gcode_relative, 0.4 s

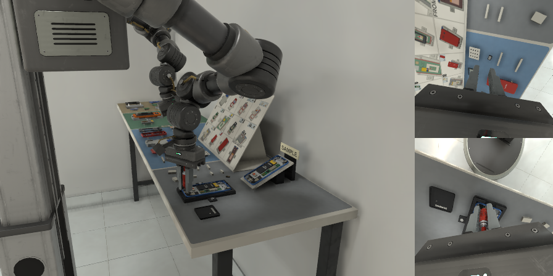R 275 25 40, 0 0 -100, -61 79 0, 15. L 338 348 133, 35 5 -94, -94 1 -35, 22. Base. Camera 106 -773 430, 27 92 -29, 96 -28 0

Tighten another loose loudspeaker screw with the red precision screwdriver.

T1 G91 G1 X-0.1 Y0.7 Z2.9 A0.1 B0.0 C0.7 S0.4
